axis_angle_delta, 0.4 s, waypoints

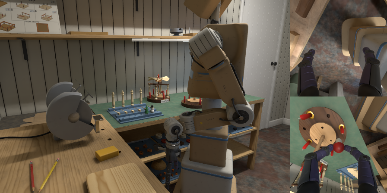R 140 -550 932, 20 6 -98, -21 98 2, 26, tips 0 -21 146, 0 21 146. L 129 290 705, 0 0 -100, 0 -100 0, 126, tips 0 75 146, 0 -74 147. Base. Camera -61 1033 1263, 38 -89 -24, -92 -39 -1

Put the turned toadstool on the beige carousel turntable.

right position: -1.8 -5.7 -3.4; rotation: -0.02 0.09 -1.00 1.8; gripper: 1.1; thumb: 0.0 1.0 -0.3; index: 0.0 -1.3 -0.4
left position: 0.0 0.0 0.0
base: 0.0 0.0 0.0
